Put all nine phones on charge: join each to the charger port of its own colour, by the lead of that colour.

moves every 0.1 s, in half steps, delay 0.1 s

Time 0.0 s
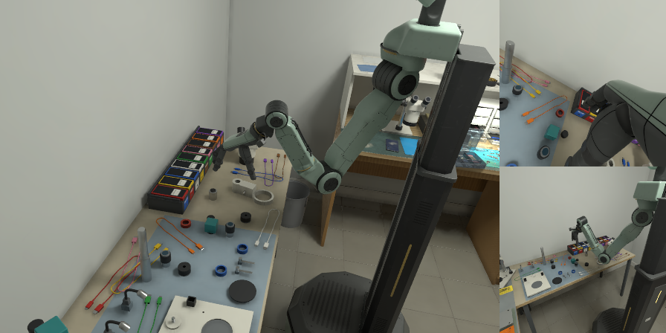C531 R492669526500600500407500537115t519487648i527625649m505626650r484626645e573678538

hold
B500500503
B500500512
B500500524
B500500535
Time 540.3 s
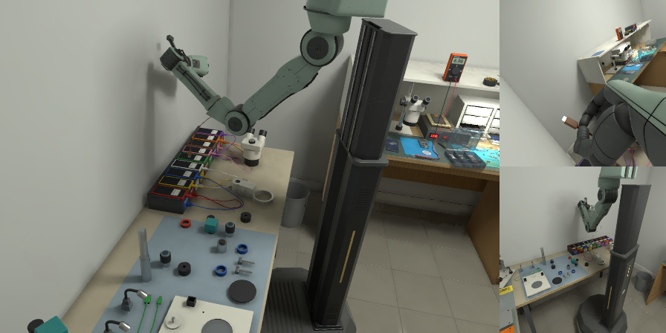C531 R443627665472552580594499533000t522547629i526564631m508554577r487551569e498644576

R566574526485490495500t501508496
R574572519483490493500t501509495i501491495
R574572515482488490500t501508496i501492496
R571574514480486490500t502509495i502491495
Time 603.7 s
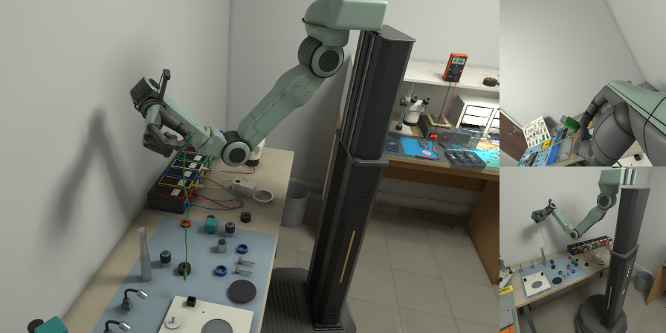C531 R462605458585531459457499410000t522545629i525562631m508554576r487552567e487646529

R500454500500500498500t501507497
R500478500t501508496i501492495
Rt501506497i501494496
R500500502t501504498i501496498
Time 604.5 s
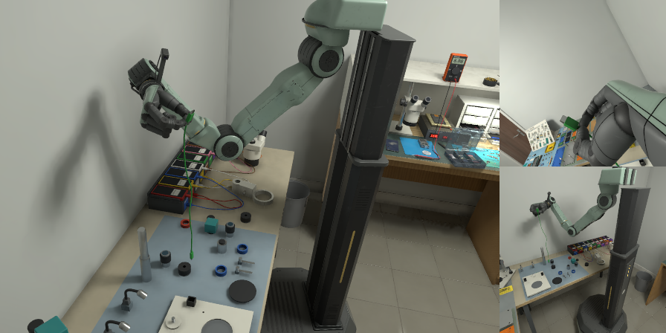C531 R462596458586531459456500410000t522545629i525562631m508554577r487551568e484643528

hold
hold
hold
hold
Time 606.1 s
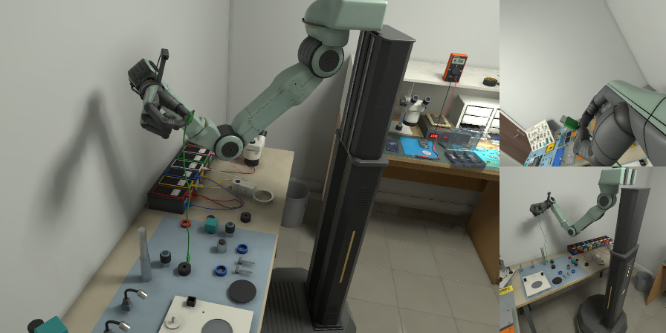C531 R462596458586531459457500410000t522545629i525562631m508554577r487551569e484643528

hold
hold
hold
hold
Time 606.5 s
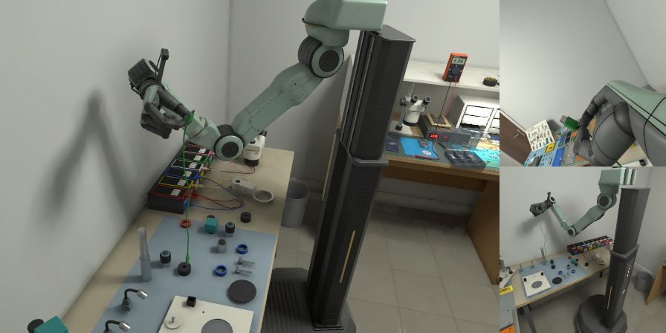C531 R462596458586531459457500410000t522545629i525562631m508554577r487551569e484643528

hold
hold
hold
hold
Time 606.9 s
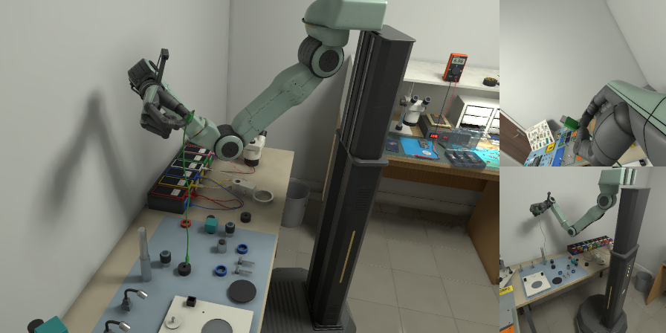C531 R462596458586531459457500410000t522545629i525562631m508554577r487551569e484643528

hold
hold
R499500504
R500500510500502500500
R500500520500506500500
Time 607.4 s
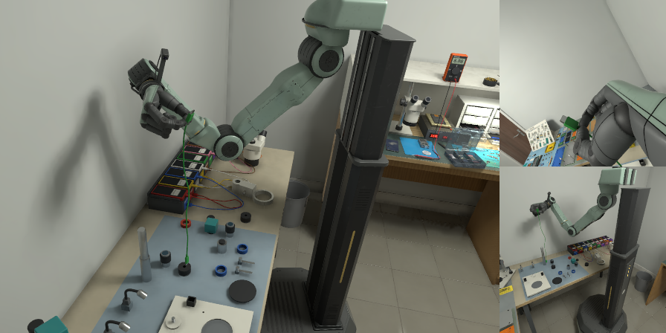C531 R462597459585531458456500410000t522545629i525562631m508554577r487551569e484643529

R498498530500508500500
R497498544500510500500
R494500558500512500500
R494500570500514500500
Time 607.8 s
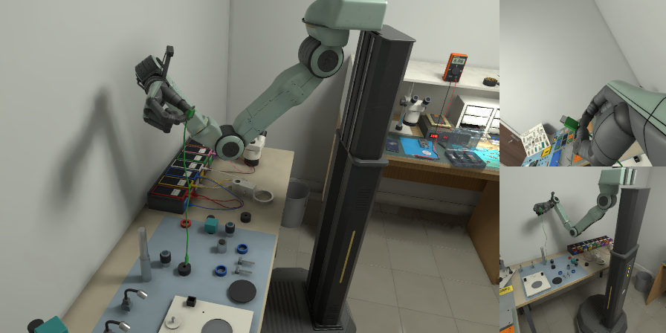C531 R461596468582531451449500414000t522545629i525562631m508554577r487551569e485646535

R494500582500518500500
R493502596500520500500m500500501r500500501
R492500611500522500500t501505498i501495497r499500500
R491500623500526500500t501506497i501494496m500500499r500500499
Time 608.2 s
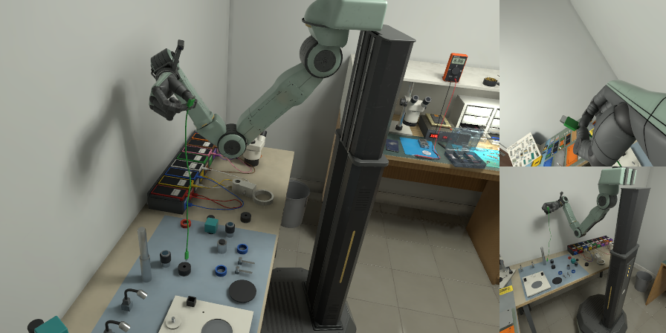C531 R459597489572531438435500424000t522545629i525562631m508554578r486551570e489651549

R489500633500528500500r500501498
R490500639500530500500t501507496i501493495m500500498
R489500643500530498500t501508496i501492495
R489500645500530498500i502492495
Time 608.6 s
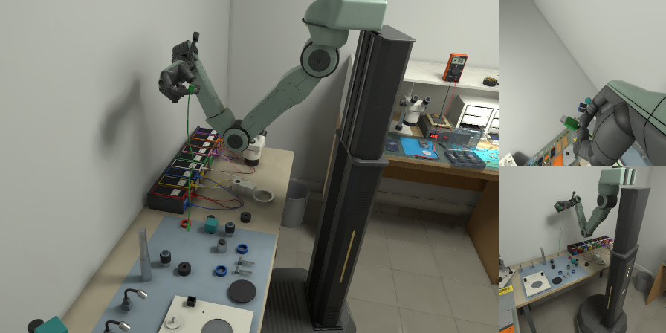C531 R456597518556531423419500441000t522545629i525562631m508554576r486552568e495653568

R489500645500530500500
R487502644500532500500
R487500644500532500500
R489500645500530500500
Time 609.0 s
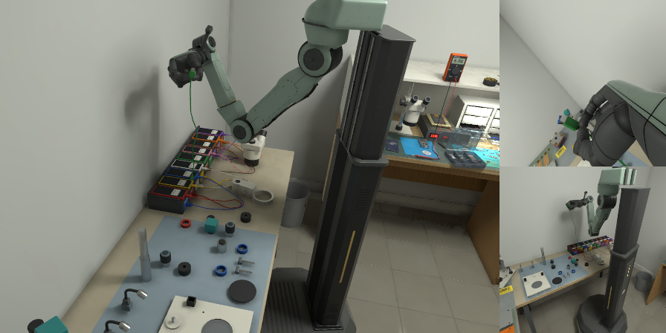C531 R452597550535530411407500464000t522545629i526562631m508554576r486552568e502653585

R489500645500530500500
R487500642500532500500
R487500642500532500500
R487500642502532498500
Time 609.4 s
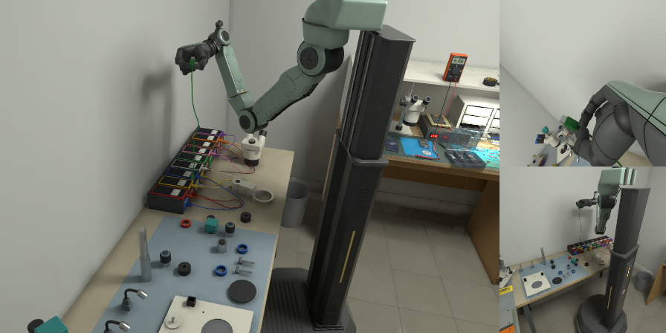C531 R449597577515530406401500484000t522545629i526562631m508554576r486552568e508650596

R487500642502532498500
R487500642502530500500
R487502642502530500500
R490500641504530499500
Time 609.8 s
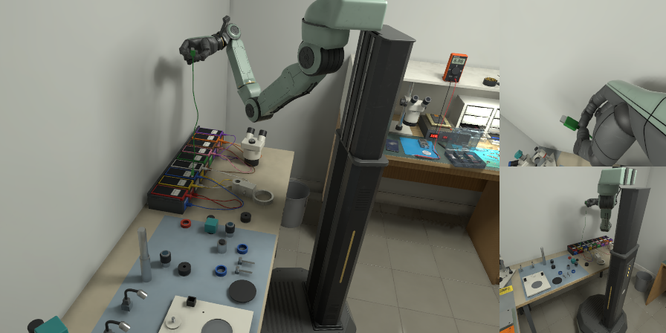C531 R446597609493531405400500508000t522545629i526562631m508554576r486552568e514644610

R491500637506528499500
R492498631511522498500
R493498625513518497500
R494498619517514495500
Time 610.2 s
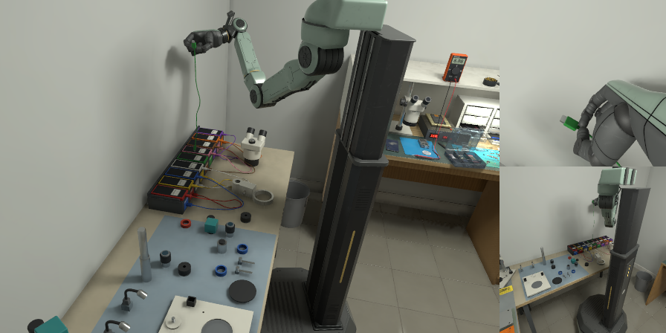C531 R444597642475537410404500527000t522545629i526562631m508554576r486552568e518631625

R497500614522510494500
R501498606526506495500
R502496600528504493500
R502496590530498492500
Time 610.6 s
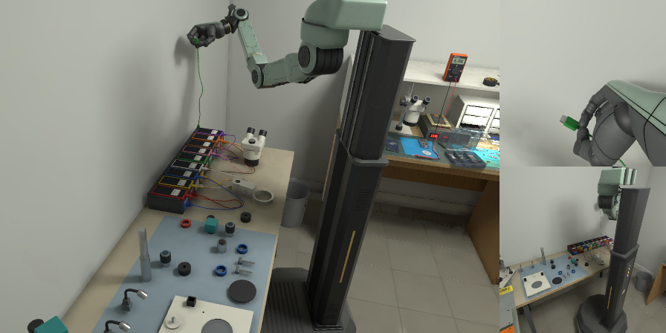C531 R444598667473552419405499531000t522545629i526562631m508554576r486552568e518612636

R505498578531494490500
R505498566531494490500
R505496556530492492500
R505496546528490493500
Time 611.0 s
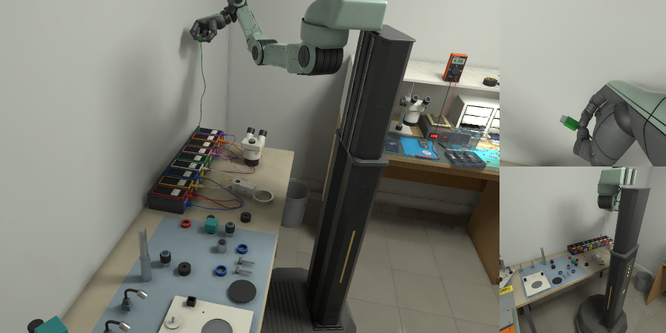C531 R446598683481569431403499526000t522545629i526562631m508554576r486552568e517590643

R505498538524492495500
R502498531519494496500
R502498523515496495500
R501498516511496496500
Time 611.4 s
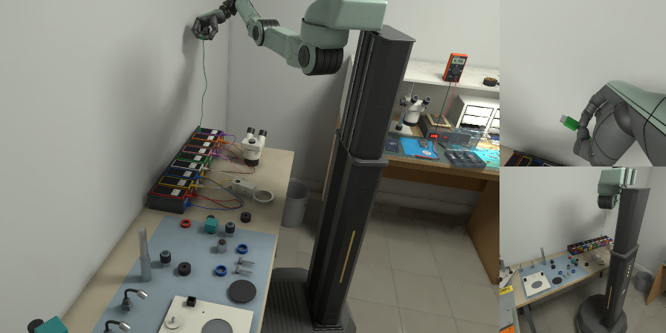C531 R447598690487579440402500521000t522545629i526562631m508554576r486552568e516573644

R502498513509496498500t501507497i500493496
Rt501508496
R502500502504500499500t501507497e498510502
Rt502505498i501495497e498518502
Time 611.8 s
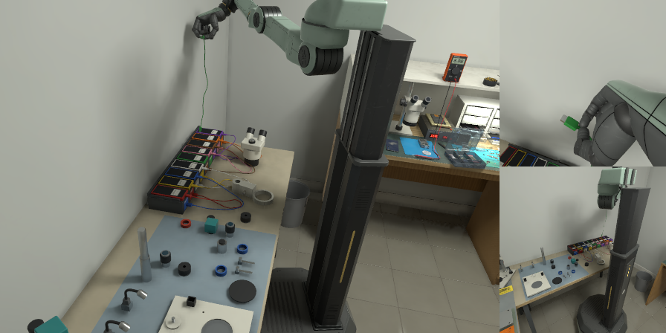C531 R448598692489582443402500519000t521546629i525562631m508554576r486552568e516566644

Rt502504498i501496497m500500501r500500501
Rr500499501
Rt501504498m500500502r500499502
Ri501496498
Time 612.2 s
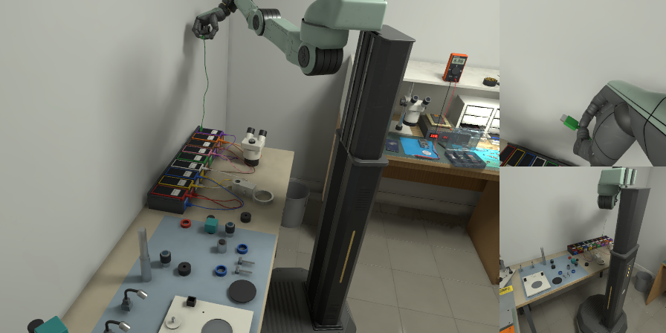C531 R447599692489582443402500519000t522545629i525562631m508554577r486551569e516566644

hold
hold
hold
hold
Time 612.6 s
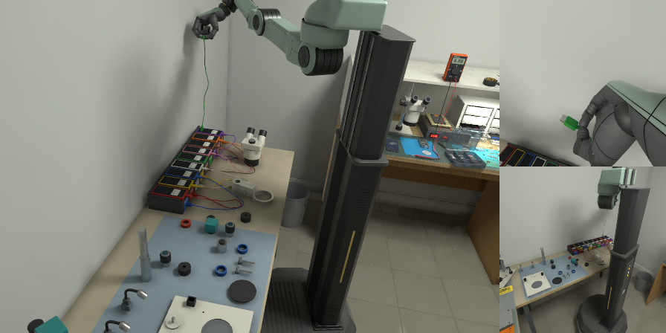C531 R447599692489582443402500519000t522545629i526562631m508554578r486551570e516566644

hold
hold
hold
hold
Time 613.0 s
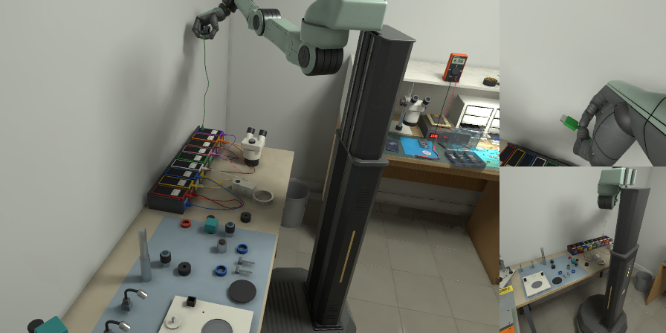C531 R447598692489582443402500519000t522545629i526562631m508554578r486551570e516566644

hold
hold
hold
hold
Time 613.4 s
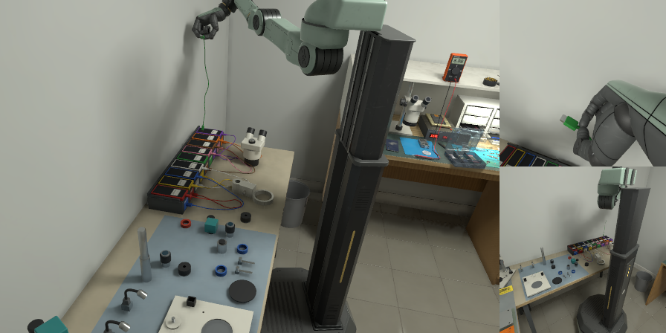C531 R447599692489582443402500519000t522545629i526562631m508554578r486551570e516566644

hold
hold
hold
hold
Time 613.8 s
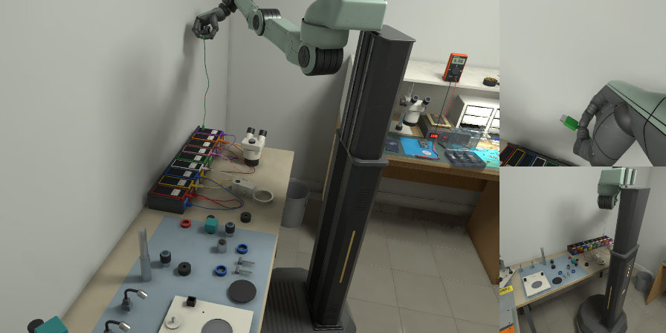C531 R447599692489582443402500519000t522545629i526562631m508554578r486551570e516566644

hold
hold
hold
hold
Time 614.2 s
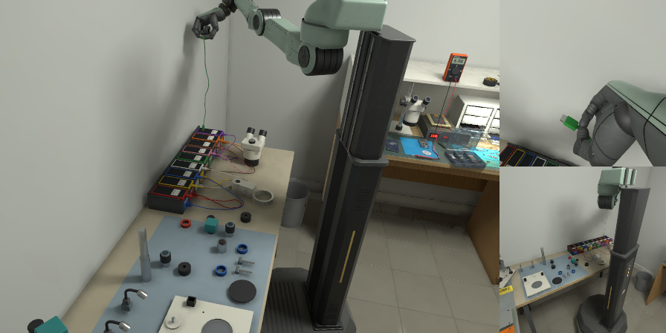C531 R447598692489582443402500519000t522545629i526562631m508554578r486551570e516566644

hold
hold
hold
R500520500
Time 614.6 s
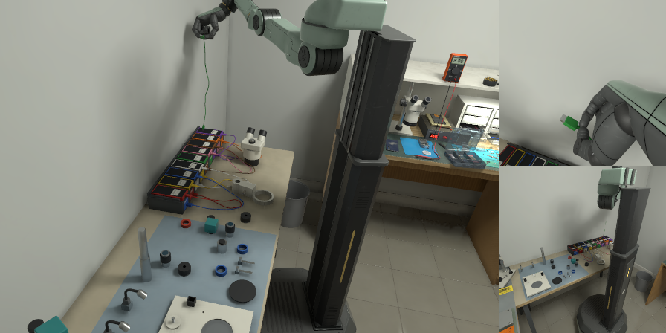C531 R447599692489582443402500519000t522545629i526562631m508554578r486551570e516566644

R500538498
R502540492
R505530487
R508526481
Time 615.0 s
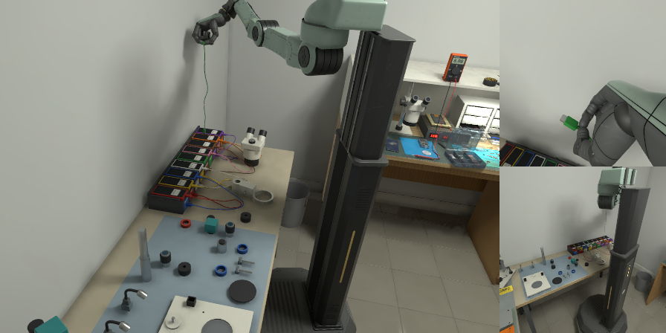C531 R448606691489582444402500519000t522545629i526562631m508554578r486551570e516582644

R510524480t501505497i501495497r500500499
R510524480t501506497i501494496m500500499
R508524481t501505498i501495497m500500498r500501498
R511532476t501506497i501494496
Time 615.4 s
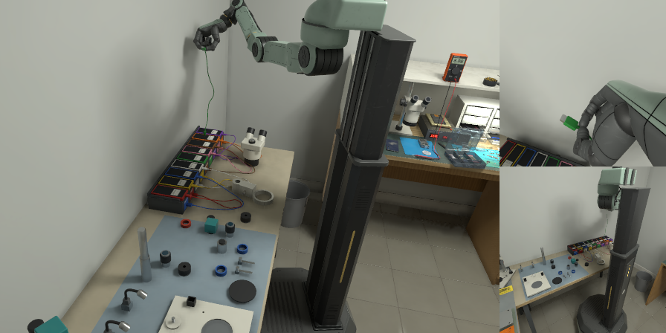C531 R450612687489582444402500519000t522545629i526562631m508554577r486551568e517595642

R518544463t500505497i500495497
R522550453t501504498
R524554450500502500500t500505497
R531562449500504498500t501506497i501494497
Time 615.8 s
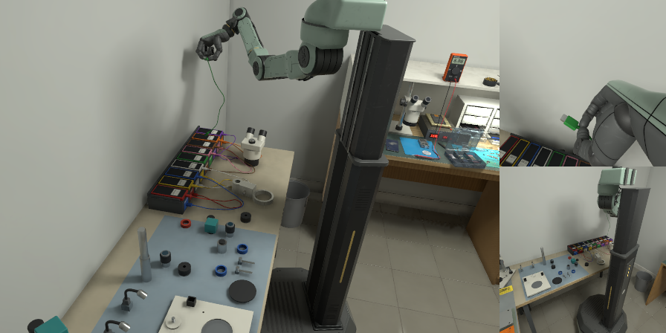C531 R454622677488582445402500520000t522545629i525562631m508554576r486552568e520616636

R539568451502506498500t501507497i501493496
R546572454504512499500t501508496
R553578458507516497500i502492495
R559580461507520495500
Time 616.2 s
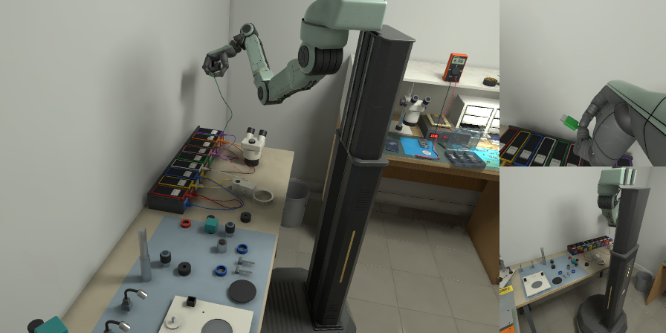C531 R464639667485585449404500529000t522545629i525562631m508554576r486552568e528638623

R559580461509522496500
R551584461509526496500
R540584461507532493500
R528576465506534493500
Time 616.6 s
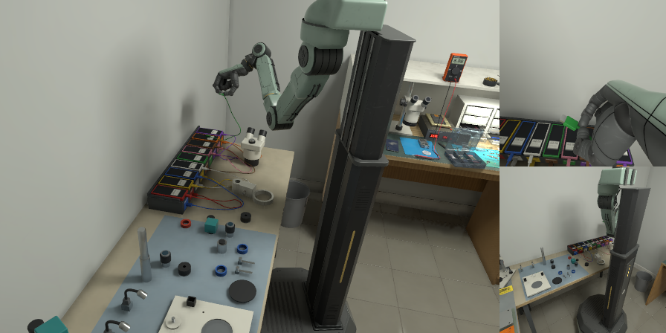C531 R475657659478589459413501549000t522545629i526562631m508554576r486552568e538657604

R517570467506536493500
R510566469506536493500
R508562471506536493500
R506560473506536493500
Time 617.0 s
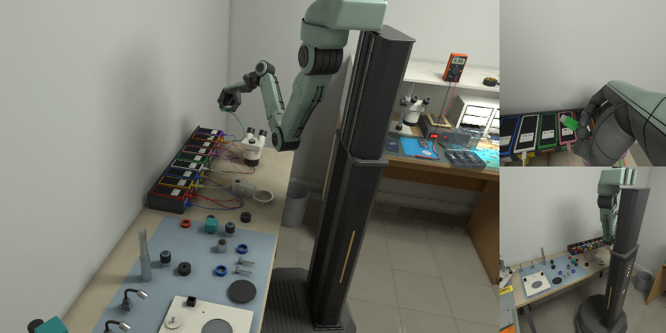C531 R478672653472591470430502571000t522545629i526562631m508554576r486552568e543668584

R504562472506536493500
R504562472506536493500
R504560470506536493500
R502558472506536493500
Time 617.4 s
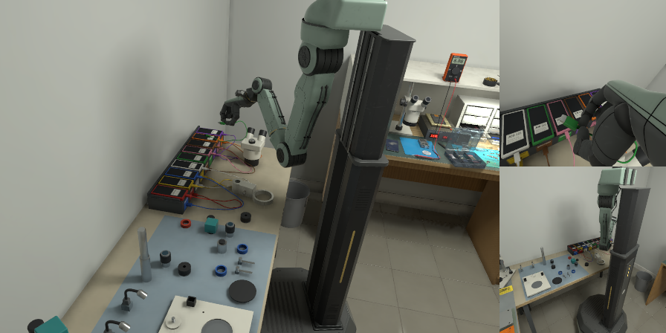C531 R479686647470594482453502588000t522545629i526562631m508554576r486552568e547673565

R499560475506536491500
R494560478506536491500
R492560478504536493500
R488558479502536492500
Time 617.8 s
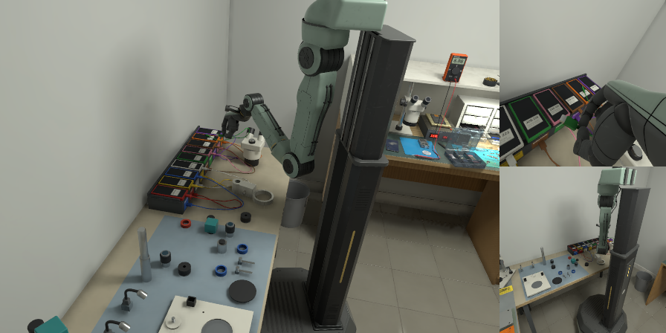C531 R478699643473596493479501598000t522545629i526562631m508554576r486552568e552675553

R487558481502536492500
R485558483502536492500
R485560485502536492500
R486570487500534492500
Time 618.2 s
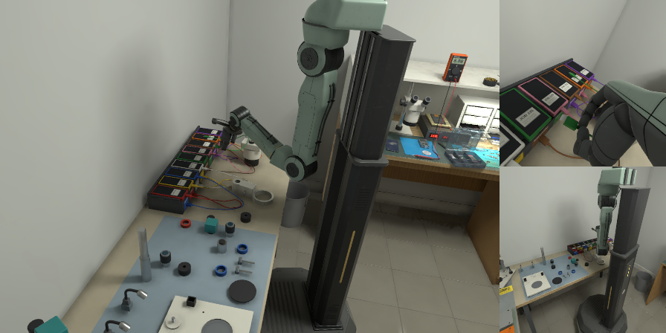C531 R475712639478598501507500600000t522545629i526562631m508554576r486552568e553675551

R490580488499528494500
R495580495501516496500
R499578504500506498500
R502572513
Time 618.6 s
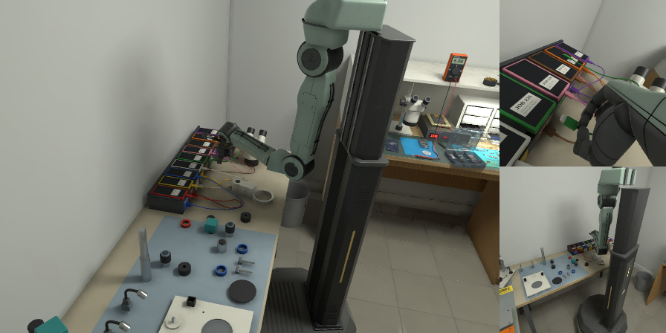C531 R474730638482598504521500598000t522545629i526562631m508554576r486552568e550675553

R505560524
R509538538
R510516549
R508506553
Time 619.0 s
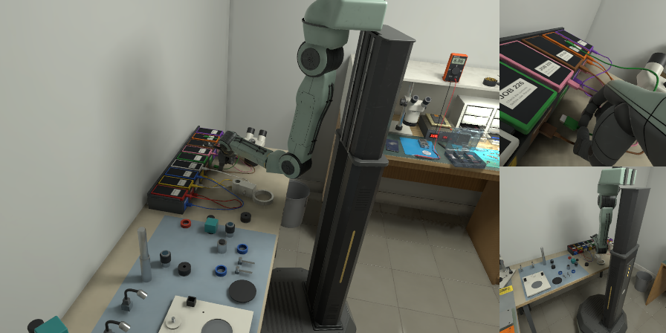C531 R475739646482598503520500598000t522545629i526562631m508554576r486552568e547674556

R505506548
R494506538t501507497i500493496
R487506526t501506497i500494496
R489502512t501504498i500496498
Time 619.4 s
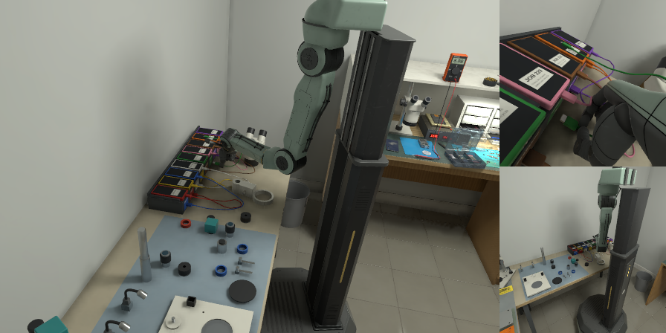C531 R475741655482598503520500598000t521545629i525562631m508554576r486552568e543673562

Rm500500501r500499501
Rm500500502
Rr500499502
R498498502
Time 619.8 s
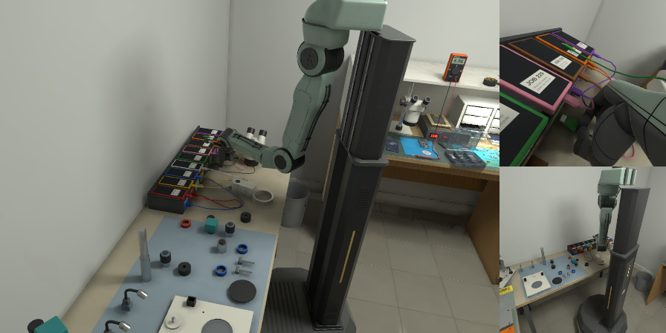C531 R474741655482598504521500598000t522545629i525562631m508554578r486551569e543673562

R496496501497500495500
R494492501496500489500
R493492503496500489500
R493494503496498491500
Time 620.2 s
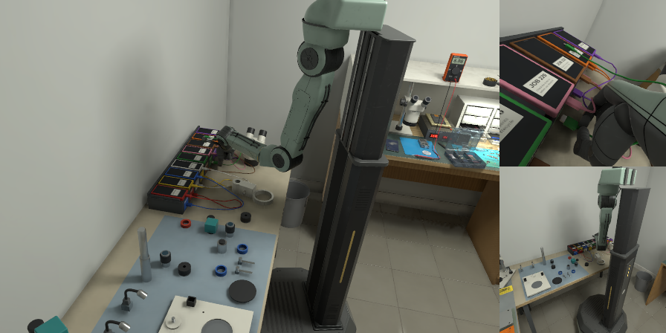C531 R473740655487599502521501598000t522545629i525562631m508554578r486551570e540673564

hold
R500498500498500498500
hold
hold
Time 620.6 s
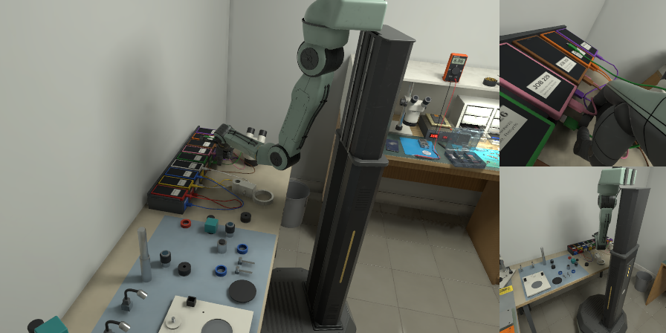C531 R473739655490599500520502598000t522545629i525562631m508554578r486551570e538672565

R498500502496500501500
R495500503491500502500
R493500503
R491500502
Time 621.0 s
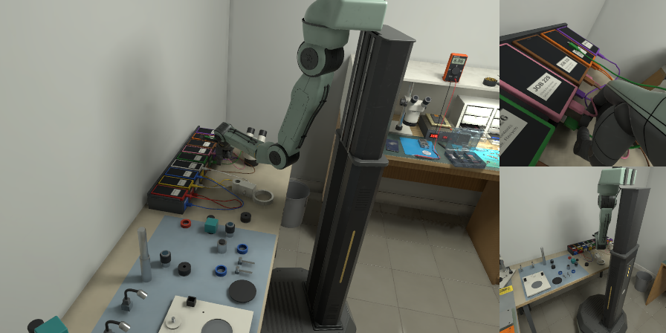C531 R472739656489599496520506598000t522545629i525562631m508554578r486551570e537672567

hold
R496498501t501505498i501495497
Rt501506497m500500499r500501499
Ri501494496
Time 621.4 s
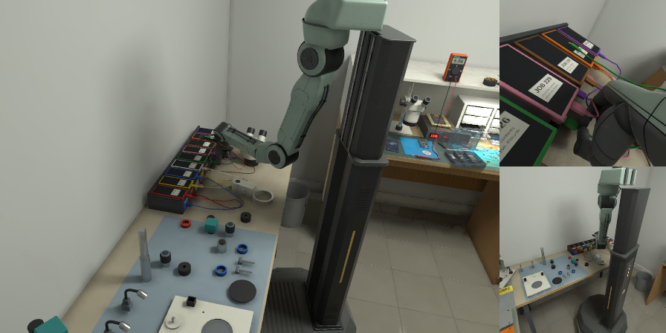C531 R472739656489599496520506598000t521545629i525562631m508554578r486551570e537672567

Rt502507497i501493496m500500498r500501498
Rt502508496i501492495
hold
Rt502510495i502491494
R492498500t502512494i502489493
R487498502
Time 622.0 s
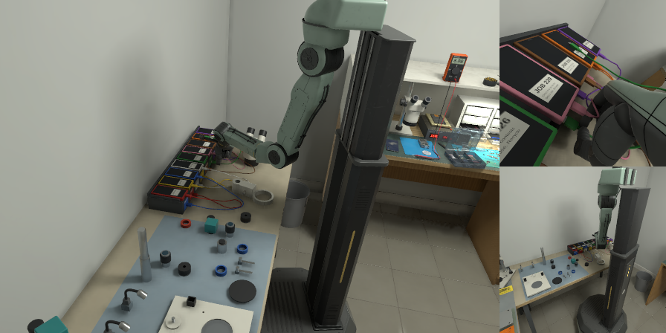C531 R472739656489599496520506598000t521545629i525562631m508554576r486552568e537671567

R483498503
R479496502i500488492
R473494501
R471496500
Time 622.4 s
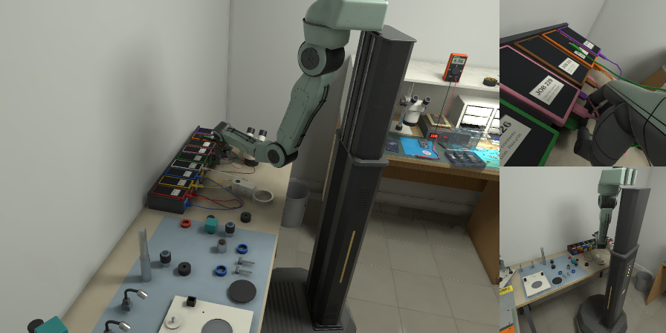C531 R471739656489599496521506598000t520546629i526563632m508554576r486552568e535671568

R479498502
hold
hold
R487498502t504510494i502490493m500500501r500500501
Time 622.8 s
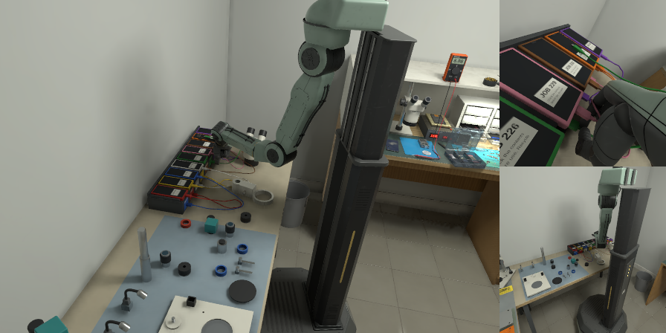C531 R469739656489599496521506598000t519546629i525563632m508554576r486552568e535671569

R494498501t504503497i501498496m500498504r500498505
R498500500t503495499i499508498m500500507r500497508
R498500500t503492500i499511499m500499508r500499507
R500498500t501492501i499511501m500500507r500499507
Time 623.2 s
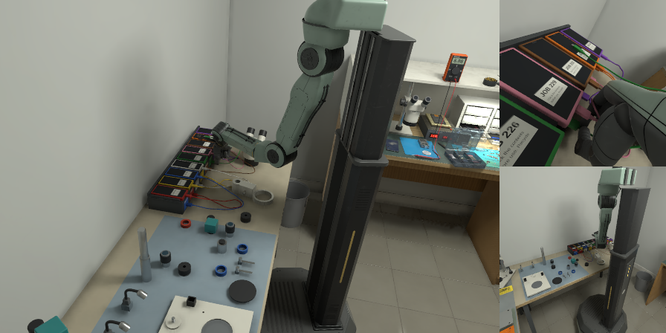C531 R469739656489599496520506598000t522545628i525567629m508553581r486549574e535671568

R502498500t500496501i499507501m500500505r500499505
R508488500m500501506
R517478495i499502500m500501508
R533482488m500500503
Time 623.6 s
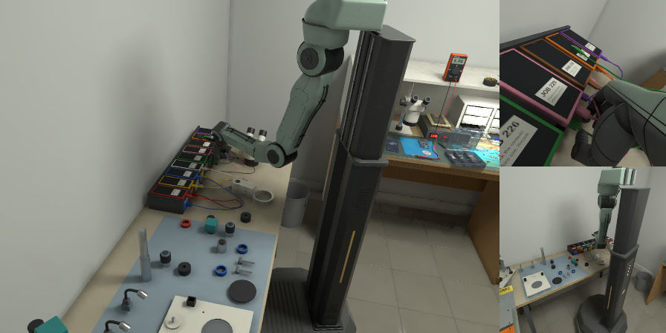C531 R470737656489599497520506598007t522539629i524576631m508553589r486548580e537672567

R544492476i500498500m500500499
R529494457
R510490439
R495482434i500499500
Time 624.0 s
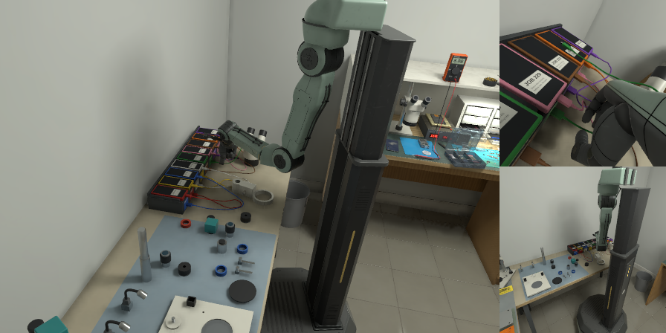C531 R477735648489599496520506598006t522539629i524575631m508553590r486548580e545674559

R488470440i500499500
R489450465
R492434498
R487446542501504504500
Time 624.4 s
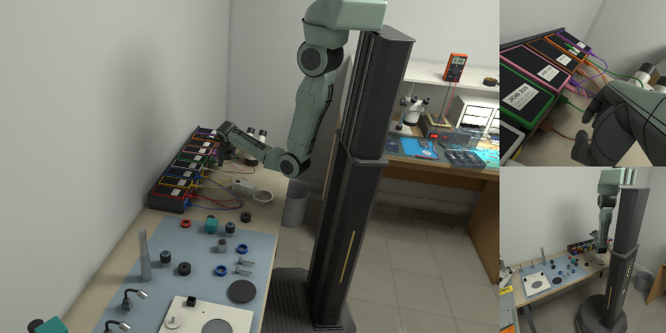C531 R476726638489599497520505598006t522539629i524574631m508553590r486548580e547674556

R480468580503506507500
R475482595505504507500
R474484597505506507500
R477484595507506507500
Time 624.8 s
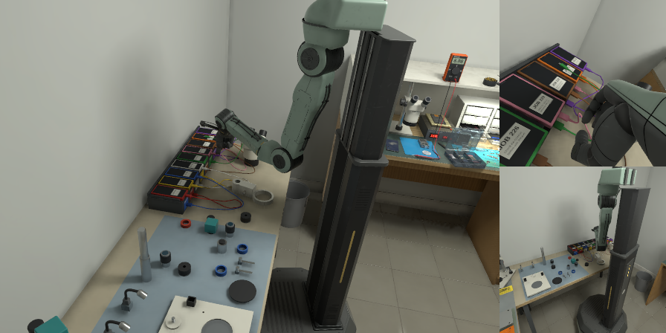C531 R471719655484599500523504597005t522539629i524574631m508553590r486548580e537672567

R479484594507506507500
R479486594507506507500
R477488595507506506500
R477496591507504506500
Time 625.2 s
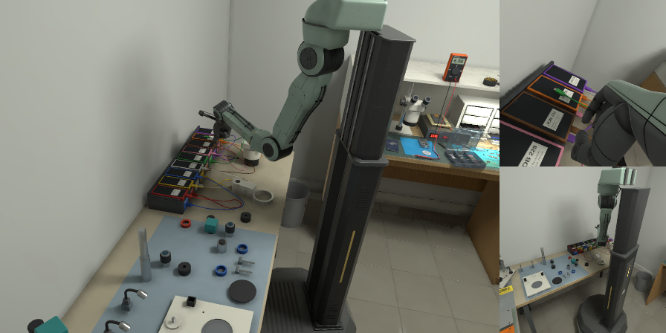C531 R466716676479598504527502596005t522539629i524574631m508553590r486548580e528666581

R479502582
R484506560504502503500
R490506541
R496504520
